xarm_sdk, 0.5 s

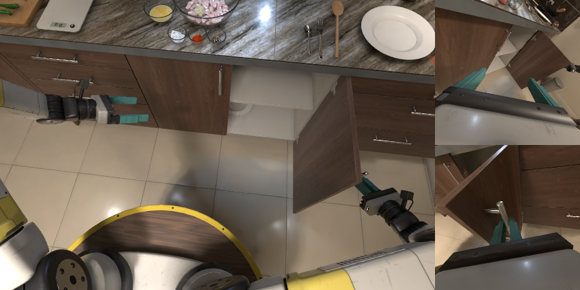R 492 -596 716, 78 32 -54, 38 -93 0, 12. L 618 198 823, 42 -75 -51, -71 -62 33, 110. Camera 191 -132 1586, 39 5 -92, 12 -99 0
right.set_servo_cartesian([492.1, -595.9, 716.3, 180.0, -57.6, 22.3])
right.set_gripper_position(91)
left.set_servo_cartesian([617.5, 198.0, 823.1, 147.3, -52.7, -22.0])
left.set_gripper_position(850)

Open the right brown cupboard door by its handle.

right.set_servo_cartesian([509.7, -678.1, 711.0, 180.7, -55.3, 22.5])
right.set_gripper_position(0)
left.set_servo_cartesian([617.6, 197.9, 823.1, 147.3, -52.7, -22.0])
